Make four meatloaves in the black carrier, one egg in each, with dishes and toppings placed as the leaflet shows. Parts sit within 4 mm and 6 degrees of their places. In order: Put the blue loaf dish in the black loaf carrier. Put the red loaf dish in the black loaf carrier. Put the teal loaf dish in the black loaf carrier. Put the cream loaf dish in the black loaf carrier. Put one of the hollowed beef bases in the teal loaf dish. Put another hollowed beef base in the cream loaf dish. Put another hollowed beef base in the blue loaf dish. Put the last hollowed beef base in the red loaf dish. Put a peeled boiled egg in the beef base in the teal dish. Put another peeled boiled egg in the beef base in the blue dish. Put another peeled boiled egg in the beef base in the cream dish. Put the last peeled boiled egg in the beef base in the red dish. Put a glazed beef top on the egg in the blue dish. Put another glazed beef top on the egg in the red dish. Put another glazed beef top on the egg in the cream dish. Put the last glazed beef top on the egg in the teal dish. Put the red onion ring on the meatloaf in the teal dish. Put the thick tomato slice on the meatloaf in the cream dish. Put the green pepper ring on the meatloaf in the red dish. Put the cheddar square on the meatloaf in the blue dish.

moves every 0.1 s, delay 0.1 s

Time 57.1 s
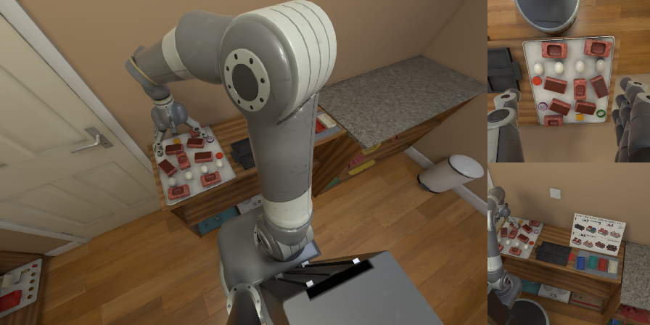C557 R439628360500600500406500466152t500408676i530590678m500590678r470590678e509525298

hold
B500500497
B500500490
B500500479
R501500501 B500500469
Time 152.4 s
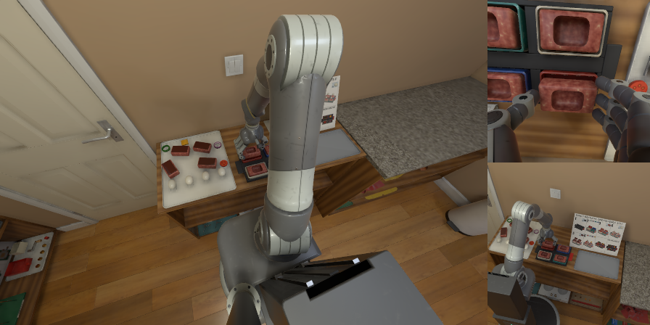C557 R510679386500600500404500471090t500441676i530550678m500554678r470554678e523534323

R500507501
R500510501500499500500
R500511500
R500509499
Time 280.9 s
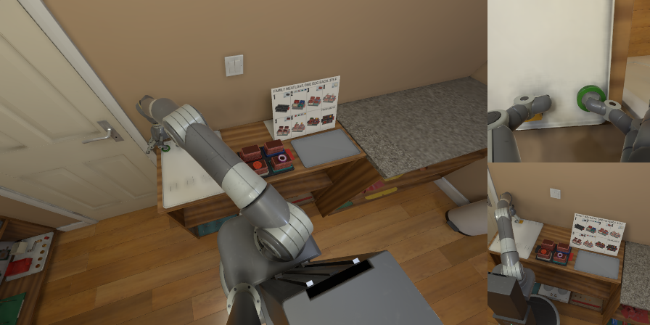C557 R396693404500600500401500486050t500462660i530625657m500536662r470625657e459588337

R507500497
R509500496
R509500496
R508500497
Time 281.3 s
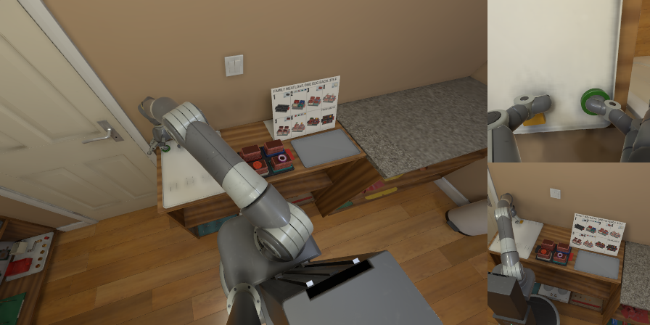C557 R398694403500600500401500486050t500462660i530625657m500536662r470625657e460585337

R509500497
R509500497
R509500496
R508500496
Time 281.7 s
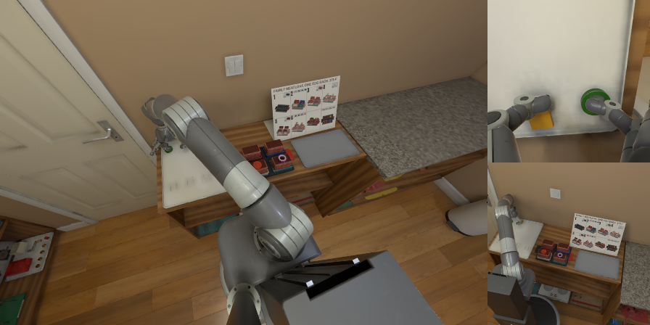C557 R402694401500600500401500486050t500462660i530625657m500536662r470625657e462580336

R508499497
R505497498
R502494500
R500495500
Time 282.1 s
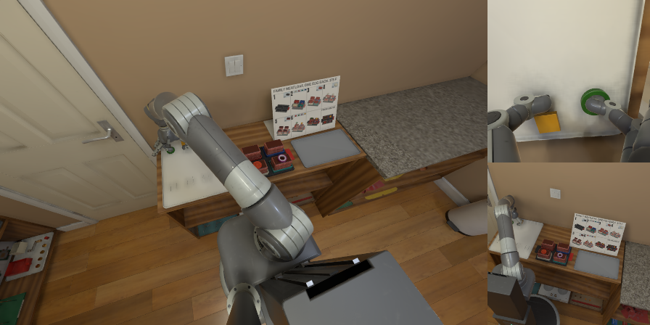C557 R405693400500600500401500486050t500462660i530625657m500536662r470625657e464577335

hold
hold
hold
R500496500t500499501m500501501
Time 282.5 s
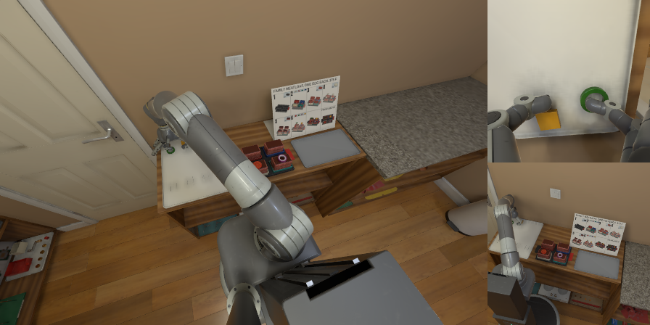C557 R405692400500600500401500486050t500462660i530625657m500536662r470625657e464576335

R500493500500499500500
R498494500500495500500m500501501
R497498500500492500500t500499501
R495500499500490500500
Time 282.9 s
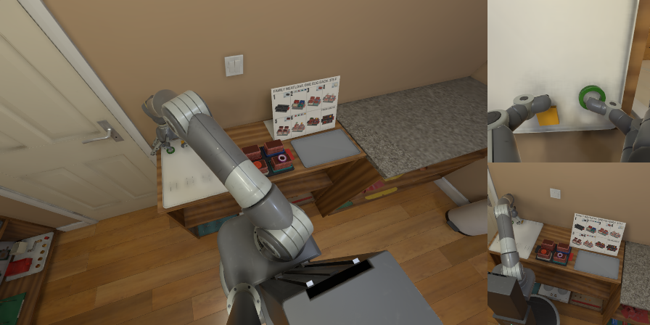C557 R405690400500600500402500481052t500461661i530625657m500537663r470625657e464575335

R494500499500488500500
R493500499500486500500
R493500500500484500500
R493500500500484500500
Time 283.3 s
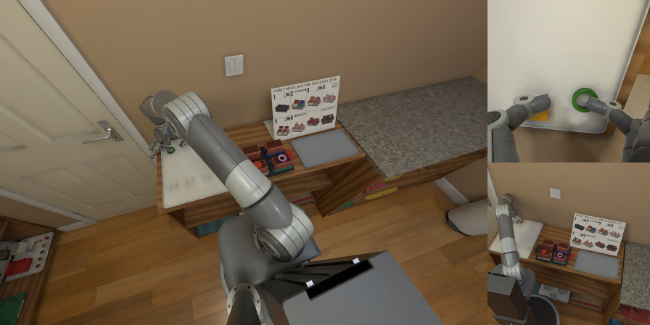C557 R402690399500600500407500465053t500461662i530625657m500537664r470625657e464577336

R493500499500485500500
R493500499500485500500
R492500499500485500500
R493500499500485500500
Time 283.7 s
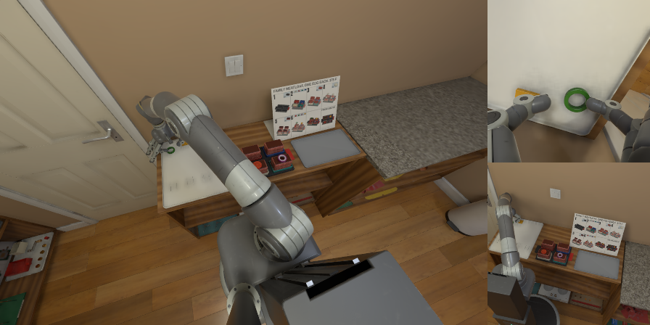C557 R399690399500600500420500440053t500461662i530625657m500537664r470625657e464580337

R493500499500487500500
R495500500500489500500
R496500500500491500500
R497499500500494500500
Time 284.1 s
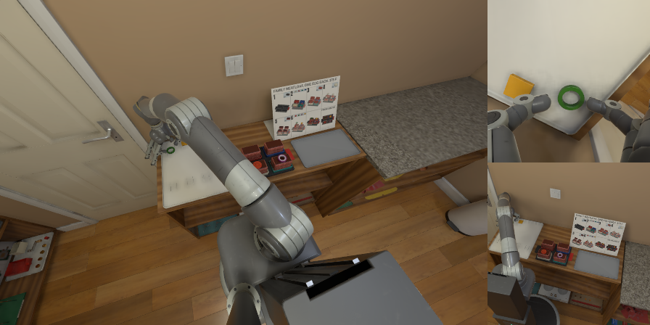C557 R396690399500600500433500426053t500461662i530625657m500537664r470625657e463582338

R498500499500496500500
hold
hold
hold
R499503501500498501500
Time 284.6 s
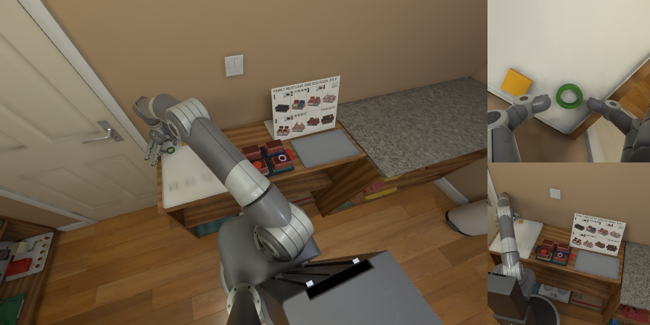C557 R395690399500600500437500422053t500461662i530625657m500537664r470625657e463583338

R497506501500497501500
R498509500500498500500
R499510500
R500509500
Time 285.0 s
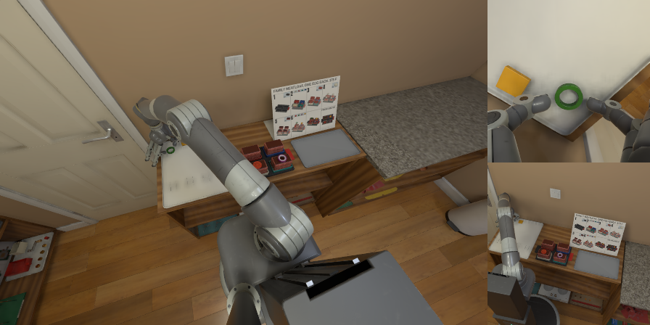C557 R394693399500600500439500420053t500461662i530625657m500537664r470625657e462585339

R500505500
R501503500
hold
hold
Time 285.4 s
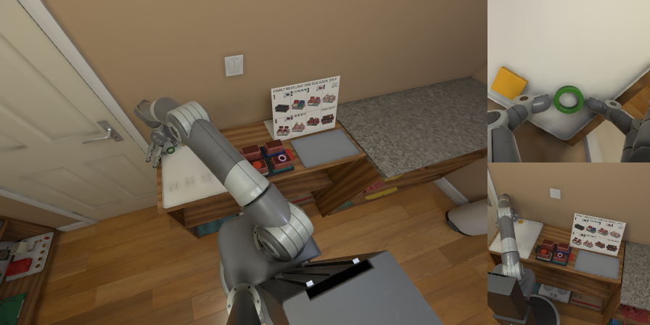C557 R394695399500600500439500420053t500461661i530625657m500537663r470625657e462586339

Rt500505497m500495497
hold
Rm500495497
Rm500497499
Rm500494499
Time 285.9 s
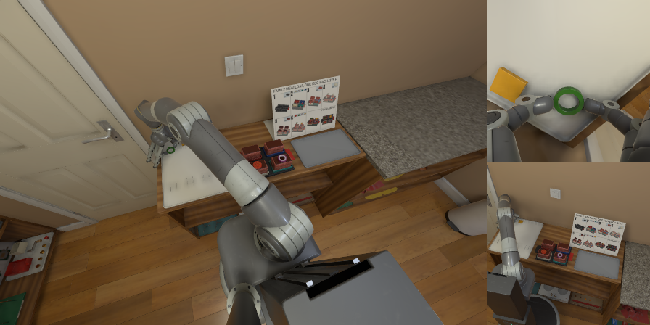C557 R394695399500600500439500420044t500465658i530625657m500533660r470625657e462586339

R500500500t500497502m500499499
Rt500499502i500497503m500497499r500497503
Rt500501501i500493506m500497498r500493506
R500498500t500502500i500493506m500496499
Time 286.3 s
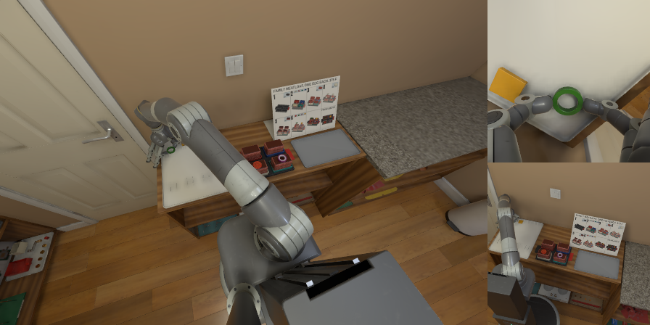C557 R394695399500600500439500420043t500464659i530624658m500531660r470624658e462586339

R500494500t500503498i500492506r500492506
R501488500i500492506r500492506
R503481500i500492506r500492506
R508475499500501500500t500504498i500492505m500495499r500492505
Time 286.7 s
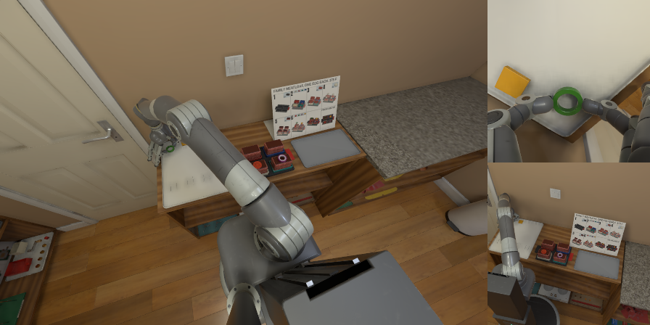C557 R395692399500600500440500420041t500465658i530614666m500530660r470614666e463584339

R517471498500503500500i500493505r500492505
R528471497500505500500i500495503r500494504
R539472496499506500500i500495503m500494499r500493504e522459490
R546476496499507499500i500498501r500495502e525460489
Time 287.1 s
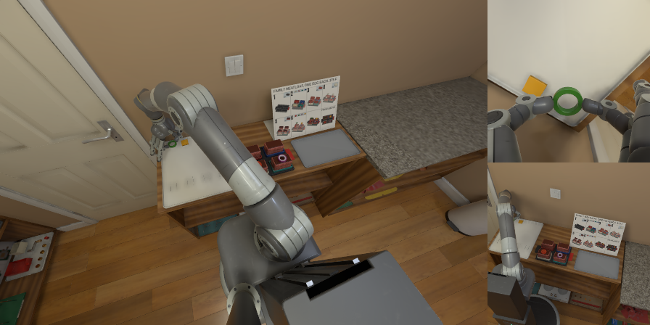C557 R404679398499600501435500424040t500466658i530606671m500530660r470606671e468572336

R550480495500508499500i500497501r500498501e528463490
R551484495499508499500r500498501e528467489
R552487495499508499500i500497501
R552490495499508499500i500497501
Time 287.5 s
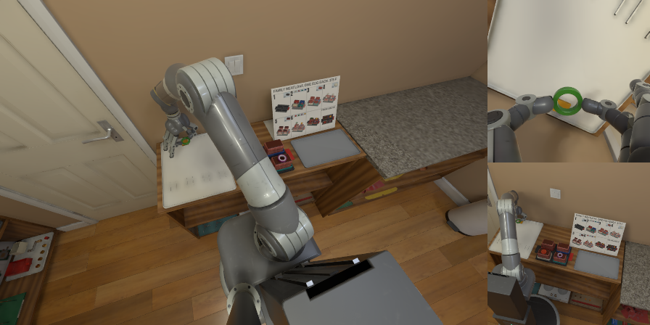C557 R426671396499600501427500432040t500466658i530602673m500529660r470602673e481554331

R553492495499508500500
R553493495500509500500
R553494495500509499500
R553496495499508499500
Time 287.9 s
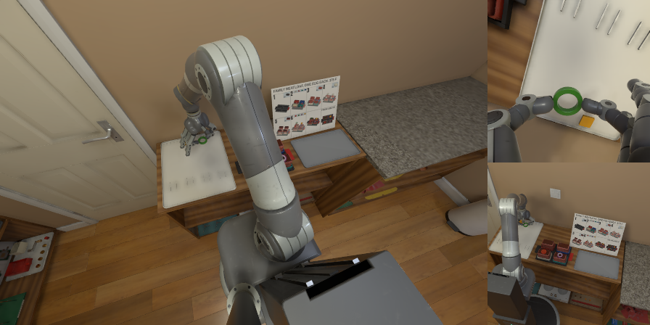C557 R450668393499600501418500443040t500466658i530600674m500529660r470600674e493543326

R553498495499508499500
R553499495499509499500
R553500495499509500500
R553501495500508500500
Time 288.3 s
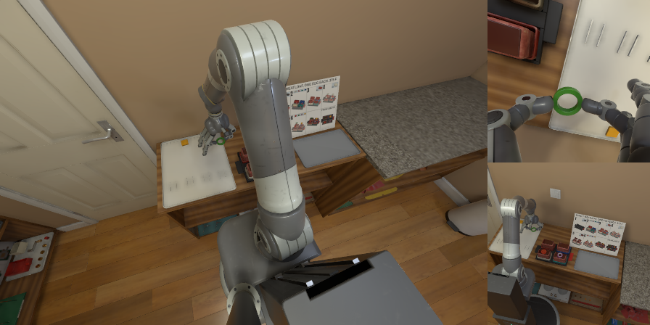C557 R474667391499600500411500454040t500466658i530600674m500529660r470600674e504536321

R553503495500508499500
R550505495500508499500
R546507496499507499500
R539508496499506500500
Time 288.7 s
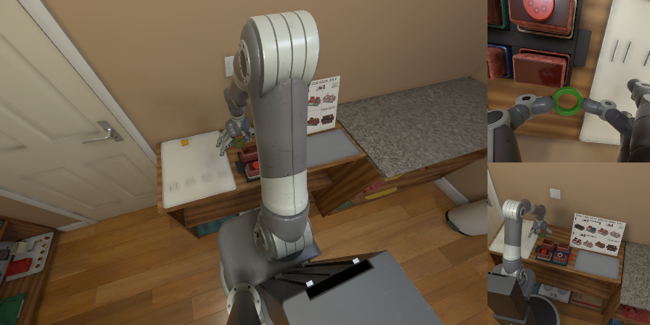C557 R497669388500600500406500465040t500466658i530600674m500529660r470600674e513532318

R531510497500505500500e505500502
R523511498500504499500
R513511499
R507508499
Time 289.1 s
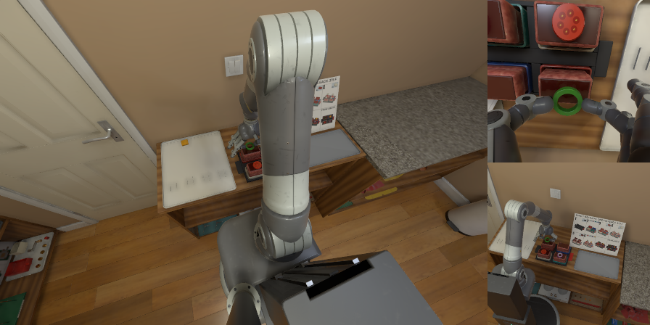C557 R509673387500600500404500472040t500466658i530600674m500529660r470600674e516532319

hold
hold
R499500500
hold
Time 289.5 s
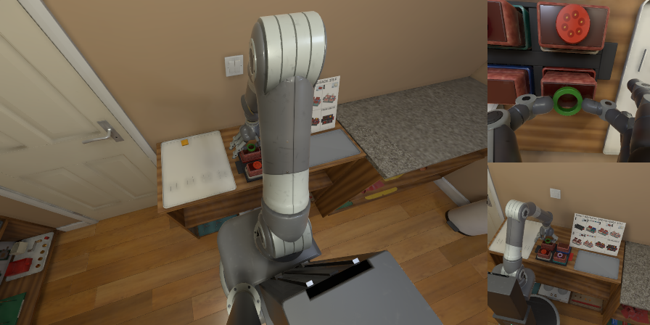C557 R510675387500600500404500472040t500466658i530600674m500529660r470600674e516533320

R500501500
R499504500500501500500
R499506500
R499507500
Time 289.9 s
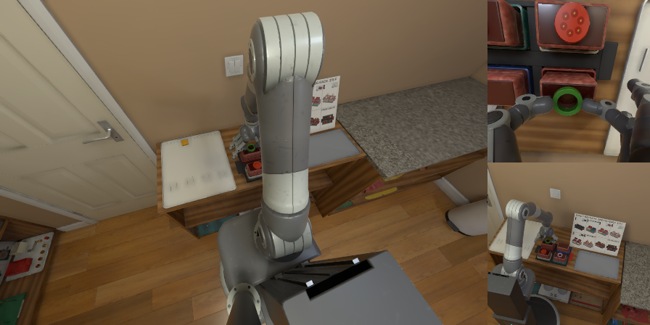C557 R510676387500600500404500473040t500466658i530600674m500529660r470600674e516533321

R500506500
hold
R500500500
hold
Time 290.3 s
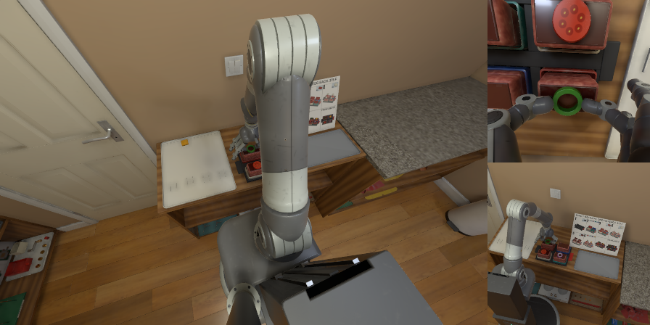C557 R510678387500600500404500473040t500466658i530600674m500529660r470600674e516534322

hold
R500500500500499500500t500502500m500497499
R500499500t500499500m500499500
Rt500498500m500502500
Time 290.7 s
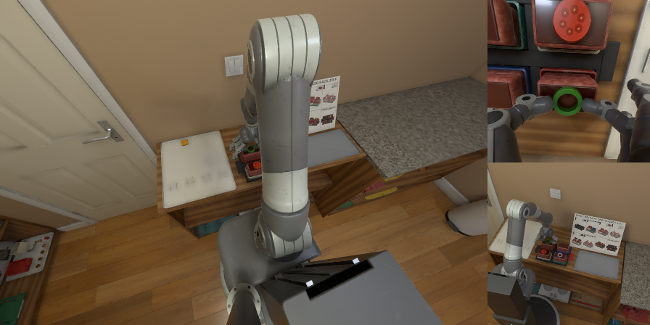C557 R510678387500600500404500472040t500466658i530600674m500529661r470600674e516534322

Rt500497500m500503500
Rt500496501m500504500
R500499500t500495505i500507496m500507503r500507496
Rt500497503i500514492m500505503r500515491
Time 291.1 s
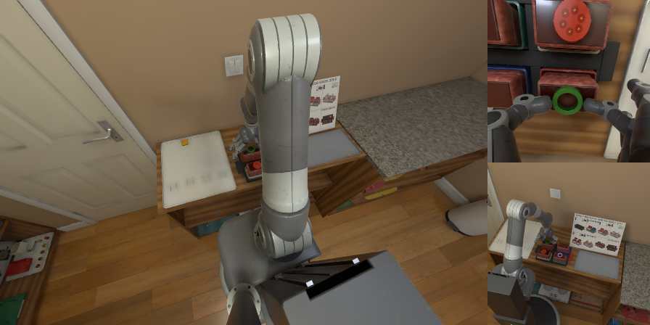C557 R510678387500600500404500472047t500462658i530600673m500533661r470600674e516534322

Rt500499502i500515491r500516490
Ri500513491r500516489
Ri500511492r500511491
Rt500501500i500509493
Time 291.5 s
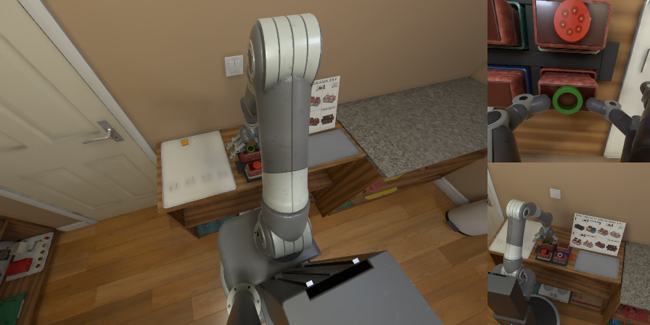C557 R510677387500600500404500472053t500461662i530616664m500537664r470619662e516534322

Rr500504496
R500500500i500504497
R500494500502500501500
R498486500504500501500r500501499
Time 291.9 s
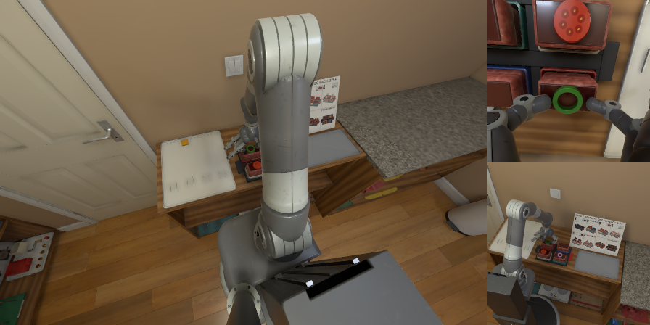C557 R510677387500600500404500472052t500461661i530624657m500537664r470624657e516534322

R490482502504500501500
R479482505504499502500
R466486509504499502500
R458489511504500501500
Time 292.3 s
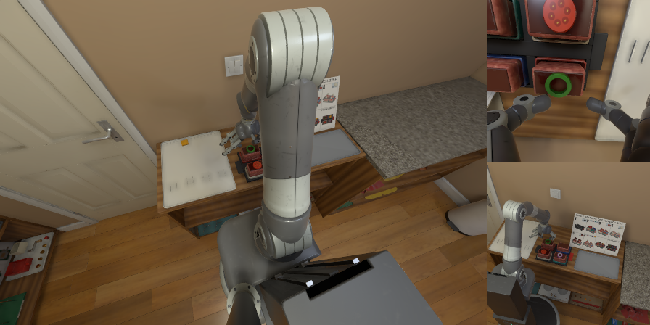C557 R503669389497600507404500471052t500461661i530625657m500537664r470624657e516531315

R451492512504499501500
R448495513504499501500
R447498514503499501500
R447499514
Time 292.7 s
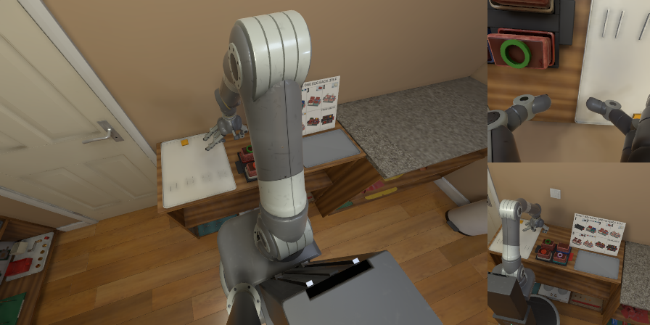C557 R481666395496599513405500470052t500461661i530625657m500537664r470624657e509532316

R448501514501499501500
R448503514
R448505513500499500500
R448507513500498500500e470521513
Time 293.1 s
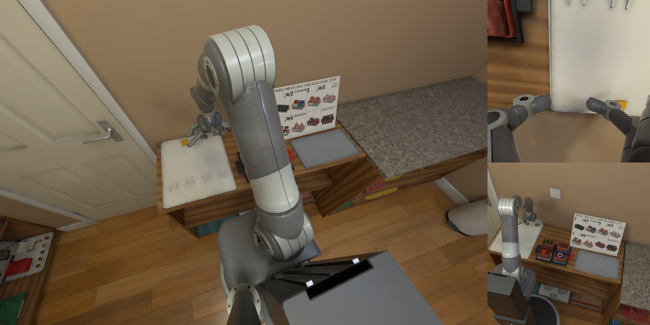C557 R457667401496599513405500469052t500461661i530625657m500537664r470624657e498538322

R448509514
R449511514501499501500
R450515513
R451519513501499501500
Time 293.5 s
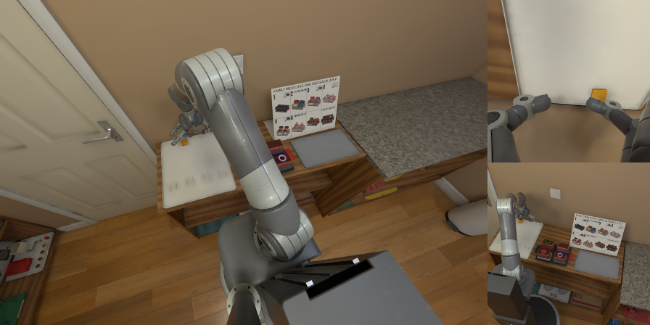C557 R434672408496599513405500468052t500461661i530625657m500537664r470624657e485549328

R457522512
R464525510
R474526508501499501500
R484525505
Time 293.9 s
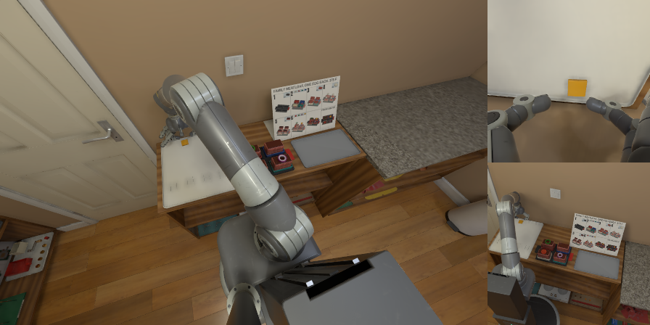C557 R416682412496599513406500467052t500461661i530625657m500537664r470624657e473564335

R493520503
R498514502
R500508501
hold
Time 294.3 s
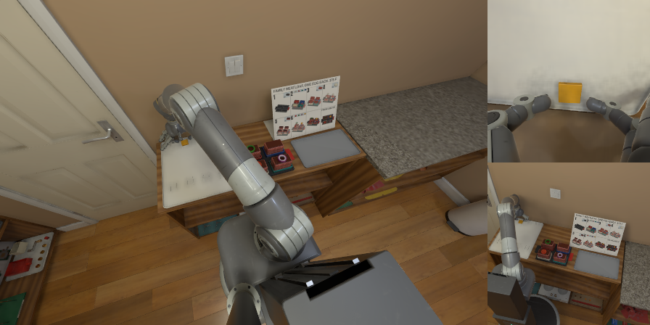C557 R413690413496599513406500466052t500461661i530625657m500537664r470624657e469572337

hold
hold
hold
R500503500t500502497m500498497
R501506500t500502499i500499500m500497499r500499501
